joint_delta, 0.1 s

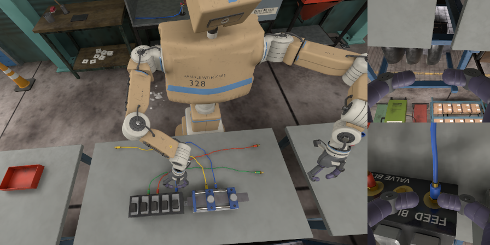R joints 82 12 -117 79 -65 -27 70, 473 -214 53, 34 -21 -92, 5 98 -21, 19, tips 0 -19 130, 0 17 130. L joints 101 51 -97 94 -73 -13 47, 520 383 256, 44 5 -90, -11 99 0, 29, tips 0 23 130, 0 -22 131. Torso joints 521. Base. Camera 622 -125 963, -51 -2 -86, 7 100 -6

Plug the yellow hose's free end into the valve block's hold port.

R531535501623411484705508t500497499i500505500 L500500500500500500500499t500500500i500500500 B500500500
